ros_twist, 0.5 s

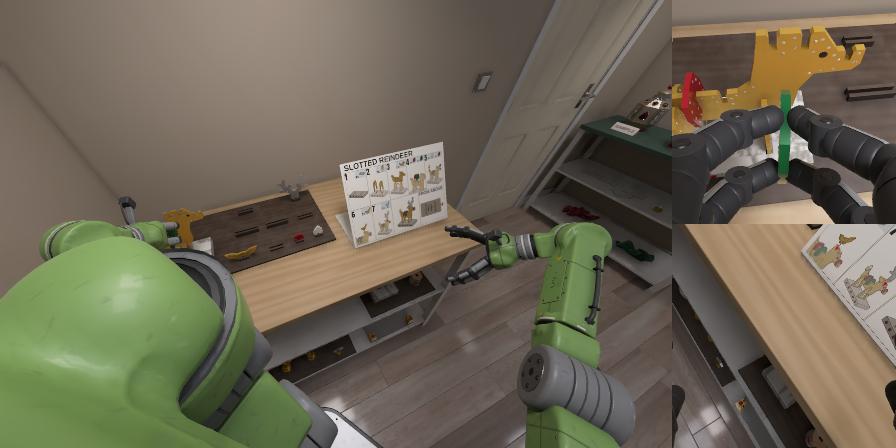R 624 -13 141, -9 78 -62, 89 34 29, 126, tips 18 -74 147, 18 74 147, -18 74 147, -18 -74 147. L 214 642 215, 49 54 -68, 75 -67 1, 0, tips 19 8 146, 18 -8 146, -18 -8 146, -18 8 146. Base. Head 33 45. Camera 101 44 675, 59 38 -71, 54 -84 0

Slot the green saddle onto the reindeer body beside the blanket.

right_twist: {linear: {x: 0.000, y: 0.001, z: 0.000}, angular: {x: 0.00, y: 0.00, z: 0.00}}
right_gripper: {position: 0.126}
right_thumb: {thumb_x: 0.000, thumb_y: 0.000, thumb_z: 0.000}
right_index: {index_x: 0.000, index_y: 0.000, index_z: 0.000}
right_middle: {middle_x: 0.000, middle_y: 0.000, middle_z: 0.000}
right_ring: {ring_x: 0.000, ring_y: 0.000, ring_z: 0.000}
left_twist: {linear: {x: -0.012, y: 0.144, z: -0.023}, angular: {x: 0.00, y: 0.01, z: 0.22}}
left_gripper: {position: 0.000}
left_thumb: {thumb_x: 0.000, thumb_y: 0.000, thumb_z: 0.000}
left_index: {index_x: 0.000, index_y: 0.000, index_z: 0.000}
left_middle: {middle_x: 0.000, middle_y: 0.000, middle_z: 0.000}
left_ring: {ring_x: 0.000, ring_y: 0.000, ring_z: 0.000}
cmd_vel: {linear: {x: 0.000, y: 0.000}, angular: {z: 0.000}}
head: {pan: 0.00, tilt: 0.00}
